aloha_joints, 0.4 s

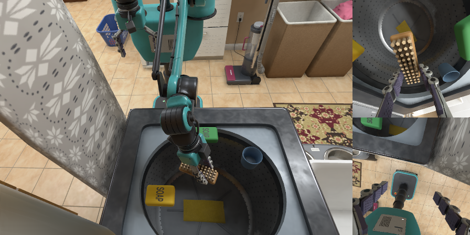R joints -18 14 134 0 90 18, 431 -52 230, 0 0 -100, 0 -100 0, 116. L joints -6 81 119 -19 84 -106, 800 185 26, 13 32 -94, -92 39 0, 43. Torso joints 341. Camera 1040 142 629, -61 -9 -79, -5 100 -7
[-0.102, 1.418, 2.071, -0.339, 1.466, -1.849, 0.37, -0.307, 0.237, 2.347, -0.001, 1.568, 0.307, 1.00, 0.341]

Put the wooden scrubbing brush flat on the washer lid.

[-0.096, 1.356, 2.055, -0.324, 1.467, -1.851, 0.27, -0.315, 0.237, 2.349, -0.007, 1.556, 0.297, 1.00, 0.341]
